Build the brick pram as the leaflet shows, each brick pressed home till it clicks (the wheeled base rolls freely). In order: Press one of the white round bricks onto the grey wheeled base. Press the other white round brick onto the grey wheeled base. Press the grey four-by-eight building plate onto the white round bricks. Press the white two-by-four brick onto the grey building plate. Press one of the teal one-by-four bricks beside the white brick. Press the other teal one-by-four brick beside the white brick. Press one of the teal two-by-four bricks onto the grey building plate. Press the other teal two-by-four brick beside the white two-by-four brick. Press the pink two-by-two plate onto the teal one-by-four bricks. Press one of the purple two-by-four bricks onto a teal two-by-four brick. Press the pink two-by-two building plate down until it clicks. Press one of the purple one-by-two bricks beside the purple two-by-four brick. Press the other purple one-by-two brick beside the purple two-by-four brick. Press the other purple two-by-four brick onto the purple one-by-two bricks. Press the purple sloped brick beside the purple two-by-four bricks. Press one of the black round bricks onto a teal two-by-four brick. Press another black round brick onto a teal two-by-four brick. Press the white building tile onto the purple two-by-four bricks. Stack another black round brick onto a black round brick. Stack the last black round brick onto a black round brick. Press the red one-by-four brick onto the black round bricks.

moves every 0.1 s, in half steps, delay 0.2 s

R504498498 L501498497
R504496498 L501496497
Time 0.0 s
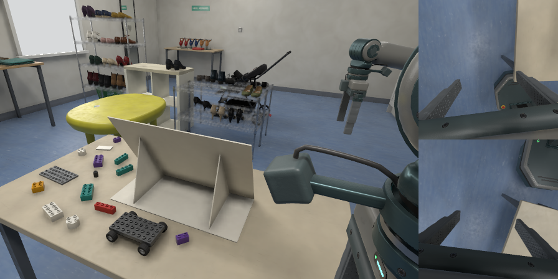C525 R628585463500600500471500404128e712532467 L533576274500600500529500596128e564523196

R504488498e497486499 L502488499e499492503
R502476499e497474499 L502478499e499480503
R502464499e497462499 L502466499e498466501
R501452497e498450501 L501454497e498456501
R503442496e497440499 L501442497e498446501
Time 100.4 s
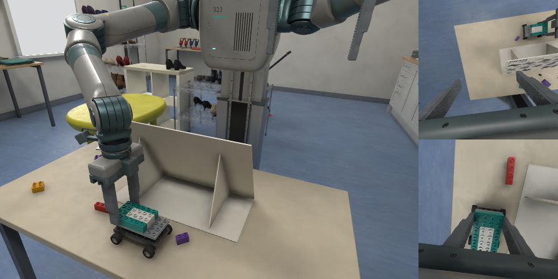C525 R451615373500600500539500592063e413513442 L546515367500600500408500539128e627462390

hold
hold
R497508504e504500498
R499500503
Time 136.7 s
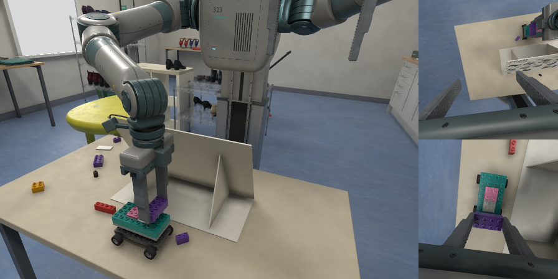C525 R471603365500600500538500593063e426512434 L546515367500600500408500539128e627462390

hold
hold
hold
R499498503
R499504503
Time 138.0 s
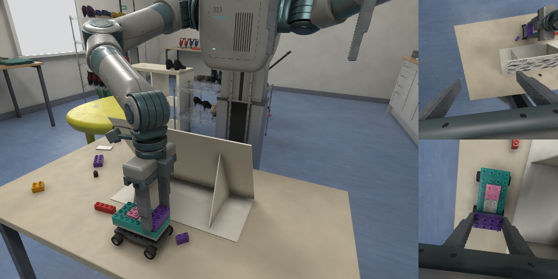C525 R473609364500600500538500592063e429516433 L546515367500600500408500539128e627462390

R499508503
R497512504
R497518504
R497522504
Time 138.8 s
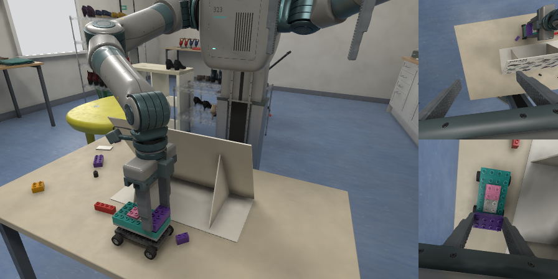C525 R473609364501600500538500592063e430516433 L546515368500600500408500539128e627462390

hold
hold
hold
R496518504
R497508504
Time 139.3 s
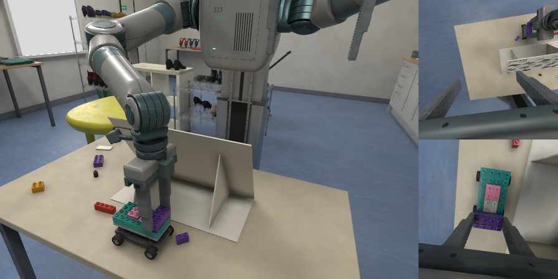C525 R473609364501600500538500592063e430517433 L546515368500600500408500539128e626462389

R499500503
R499494503
R499490503
R499488503
hold
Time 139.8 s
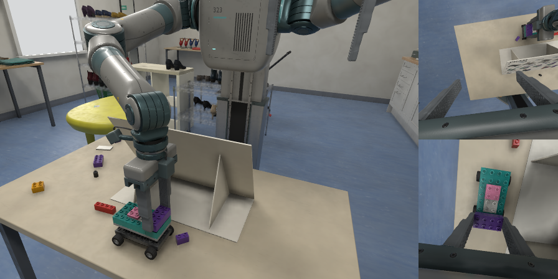C525 R473609363500600500538500592063e430516433 L546515367500600500408500539128e627462390

hold
hold
hold
hold
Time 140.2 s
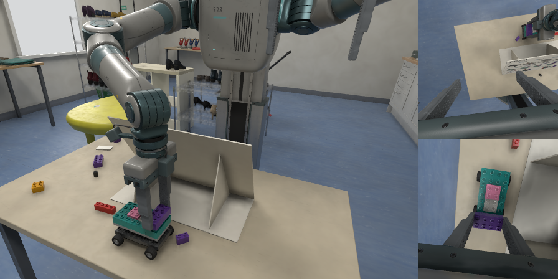C525 R473608363500600500538500592063e429516433 L546515367500600500408500539128e627462390

R498498505
R498500505
R498502505
hold
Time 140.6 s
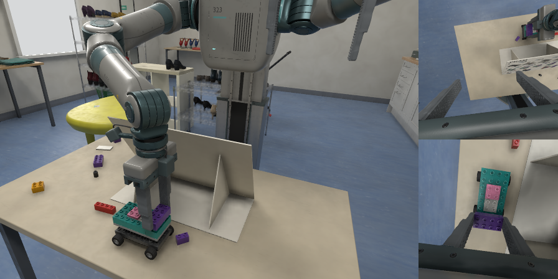C525 R473608363500600500538500592063e429516433 L546515367500600500408500539128e627462390

R499504503
hold
R499504503e509500495
hold
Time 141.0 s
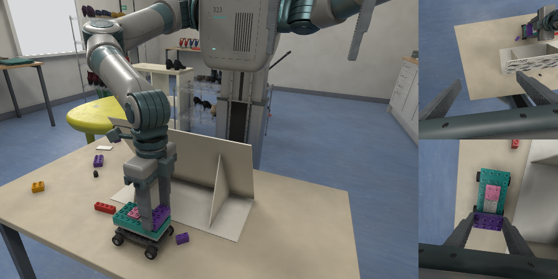C525 R473609364500600500538500592063e429516433 L546515367500600500408500539128e627462390

R499502503
R499504503
R499508503
R499512503
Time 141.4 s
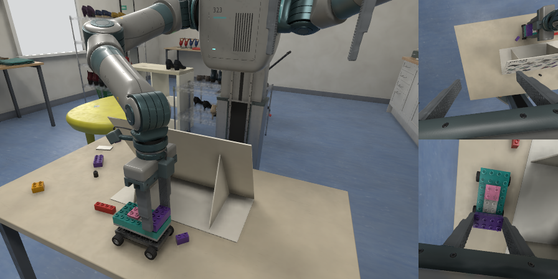C525 R473609364500600500538500592063e430516433 L546515367500600500408500539128e627462390

R499516503
R497520504
R497524504
hold
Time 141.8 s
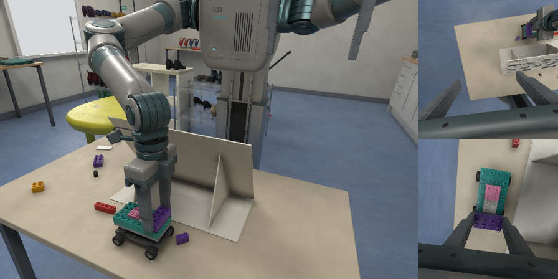C525 R473610364501600500538500592063e430516433 L546515368500600500408500539128e627462390

R496524504
hold
hold
hold
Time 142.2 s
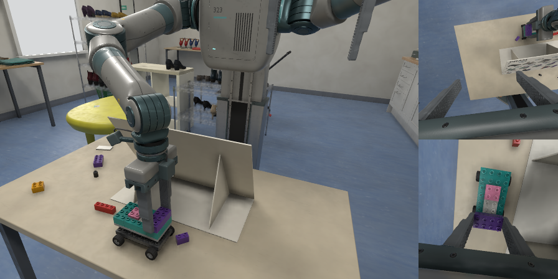C525 R473610364501600500538500592063e430517433 L546515367500600500408500539128e627462390

hold
R499508503
R499500503
R501498502
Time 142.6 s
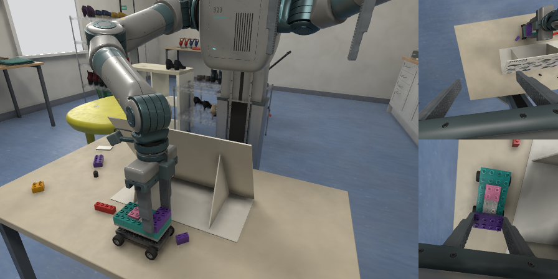C525 R473610364501600500538500592063e431517433 L546515367500600500408500539128e627462390

R498498501
R495498503
R489498505
R482498509
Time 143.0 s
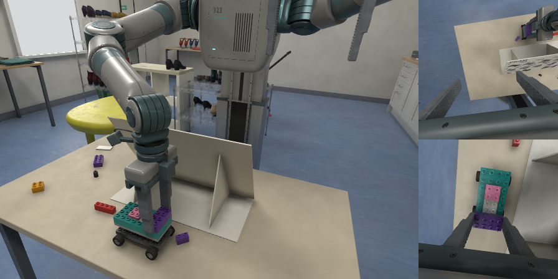C525 R474610363501600500538500592063e430516433 L546515367500600500408500539128e627462390

R479498511
R481498512
R487498509499500498511
R492498506
